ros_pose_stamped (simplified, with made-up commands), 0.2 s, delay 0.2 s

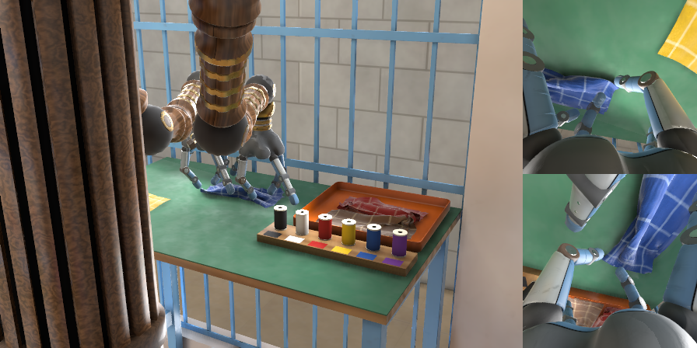R 678 80 23, 0 0 -100, 91 -41 0, 39, tips 0 -29 179, 145 0 158, 0 29 179, -146 0 157. L 676 268 22, 0 0 -100, -89 45 0, 31, tips 0 25 179, 146 0 158, 0 -25 179, -146 0 157. Base. Camera -651 -724 618, 81 49 -33, 51 -86 -2
right_pose: {position: {x: 0.6784, y: 0.0800, z: 0.0234}, orientation: {x: -0.840, y: -0.542, z: 0.002, w: 0.001}}
right_gripper: {position: 0.0385}
right_thumb: {thumb_x: 0.0000, thumb_y: -0.0291, thumb_z: 0.1790}
right_index: {index_x: 0.1455, index_y: 0.0000, index_z: 0.1578}
right_middle: {middle_x: 0.0004, middle_y: 0.0291, middle_z: 0.1792}
right_ring: {ring_x: -0.1459, ring_y: 0.0000, ring_z: 0.1574}
left_pose: {position: {x: 0.6758, y: 0.2678, z: 0.0224}, orientation: {x: 0.526, y: -0.851, z: 0.001, w: 0.001}}
left_gripper: {position: 0.0309}
left_thumb: {thumb_x: 0.0000, thumb_y: 0.0252, thumb_z: 0.1789}
left_index: {index_x: 0.1457, index_y: 0.0000, index_z: 0.1579}
left_middle: {middle_x: 0.0001, middle_y: -0.0253, middle_z: 0.1787}
left_ring: {ring_x: -0.1458, ring_y: 0.0001, ring_z: 0.1574}
base: {forward: 0.0000, left: 0.0000, turn_left: 0.000}

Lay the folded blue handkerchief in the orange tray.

right_pose: {position: {x: 0.6798, y: 0.0801, z: 0.0130}, orientation: {x: -0.845, y: -0.535, z: 0.012, w: -0.005}}
right_gripper: {position: 0.0358}
right_thumb: {thumb_x: 0.0000, thumb_y: -0.0284, thumb_z: 0.1790}
right_index: {index_x: 0.1464, index_y: 0.0000, index_z: 0.1579}
right_middle: {middle_x: 0.0004, middle_y: 0.0274, middle_z: 0.1787}
right_ring: {ring_x: -0.1454, ring_y: 0.0000, ring_z: 0.1579}
left_pose: {position: {x: 0.6764, y: 0.2677, z: 0.0119}, orientation: {x: 0.526, y: -0.851, z: 0.001, w: 0.001}}
left_gripper: {position: 0.0311}
left_thumb: {thumb_x: 0.0000, thumb_y: 0.0250, thumb_z: 0.1793}
left_index: {index_x: 0.1464, index_y: 0.0000, index_z: 0.1575}
left_middle: {middle_x: 0.0001, middle_y: -0.0257, middle_z: 0.1789}
left_ring: {ring_x: -0.1461, ring_y: 0.0001, ring_z: 0.1571}
